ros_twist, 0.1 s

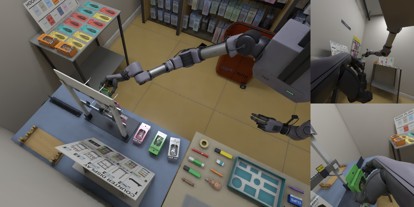R 605 -704 129, 84 21 -49, 24 -97 1, 50, tips 15 14 125, 23 79 125, 5 79 125, -12 43 56, -28 40 51. L 80 38 53, -16 -87 -47, -76 41 -50, 63, tips 15 -8 124, 24 -86 126, 5 -86 125, -11 -40 66, -27 -38 59. Base. Camera 836 -78 1072, -35 -33 -88, -69 73 -1

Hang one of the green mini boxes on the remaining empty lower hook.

right_twist: {linear: {x: 0.031, y: 0.009, z: 0.004}, angular: {x: 0.00, y: 0.00, z: 0.00}}
right_gripper: {position: 0.036}
right_thumb: {thumb_x: 0.000, thumb_y: 0.000, thumb_z: 0.000}
right_index: {index_x: 0.000, index_y: 0.000, index_z: 0.000}
right_middle: {middle_x: 0.000, middle_y: 0.000, middle_z: 0.000}
right_ring: {ring_x: 0.000, ring_y: 0.000, ring_z: 0.000}
right_little: {little_x: 0.000, little_y: 0.000, little_z: 0.000}
left_twist: {linear: {x: 0.000, y: 0.000, z: 0.000}, angular: {x: 0.00, y: 0.00, z: 0.00}}
left_gripper: {position: 0.063}
left_thumb: {thumb_x: 0.000, thumb_y: 0.000, thumb_z: 0.000}
left_index: {index_x: 0.000, index_y: 0.000, index_z: 0.000}
left_middle: {middle_x: 0.000, middle_y: 0.000, middle_z: 0.000}
left_ring: {ring_x: 0.000, ring_y: 0.000, ring_z: 0.000}
left_little: {little_x: 0.000, little_y: 0.000, little_z: 0.000}
cmd_vel: {linear: {x: 0.000, y: 0.000}, angular: {z: 0.00}}
